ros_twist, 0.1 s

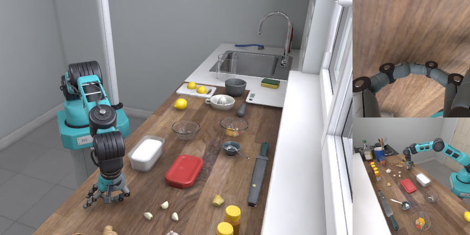R 626 7 10, -16 -2 -99, -29 -95 7, 0, tips 0 -8 107, 19 80 114, 0 4 109, -19 76 116. Camera 1345 -89 674, -81 35 -47, 40 92 -1

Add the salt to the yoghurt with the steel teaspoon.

twist: {linear: {x: -0.004, y: 0.016, z: 0.045}, angular: {x: 0.00, y: 0.00, z: 0.00}}
gripper: {position: 0.000}
thumb: {thumb_x: 0.000, thumb_y: 0.000, thumb_z: 0.000}
index: {index_x: 0.000, index_y: 0.000, index_z: 0.000}
middle: {middle_x: 0.000, middle_y: 0.000, middle_z: 0.000}
ring: {ring_x: 0.000, ring_y: 0.000, ring_z: 0.000}
